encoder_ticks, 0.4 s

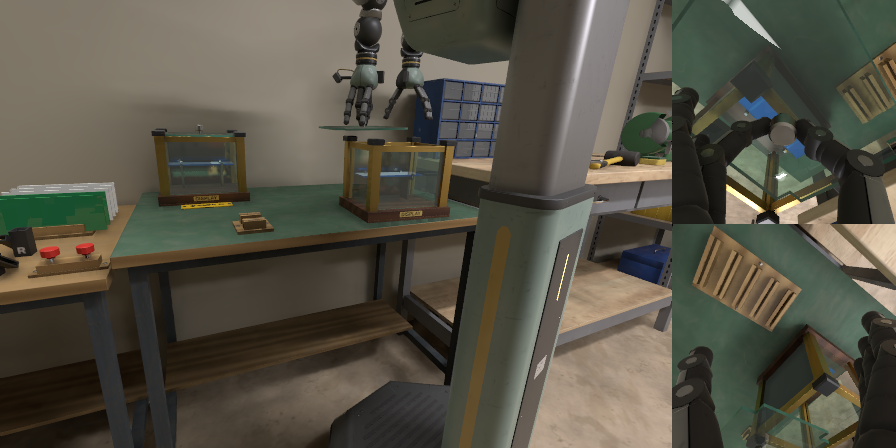R joints 124 61 -127 117 -77 11 -60, 455 -351 1061, -1 -1 -100, -92 -38 1, 126, tips 0 -75 145, 23 74 147, 0 74 147, -23 74 147. L joints 107 -6 -107 98 -69 15 -49, 419 -103 1037, 0 0 -100, 46 -89 0, 16, tips 0 17 144, 23 -79 145, 0 -17 146, -23 -77 145. Torso joints 825. Base. Camera -314 620 1027, 72 -62 -29, -65 -76 3
3454,2737,603,3376,1167,2174,1363,126,0,-75,145,23,74,147,0,74,147,-23,74,147,3271,1985,832,3158,1260,2213,1489,16,0,17,144,23,-79,145,0,-17,146,-23,-77,145,825,0,0,2048

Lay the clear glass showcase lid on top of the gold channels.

3455,2737,604,3376,1166,2175,1363,126,0,-75,145,23,74,147,0,74,147,-23,74,147,3265,1922,893,3265,1242,2180,1648,1,0,-15,125,23,-79,145,0,30,113,-23,-77,145,825,0,0,2048
